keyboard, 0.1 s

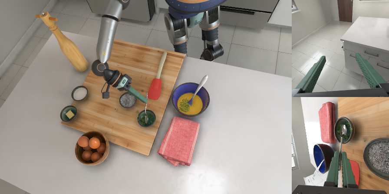R -116 772 368, 67 65 -36, -55 76 35, 7. L 631 531 948, 16 46 -87, -98 1 -18, 80. Camera 1775, -12 89 44, 99 14 0

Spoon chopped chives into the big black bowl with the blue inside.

R> x7
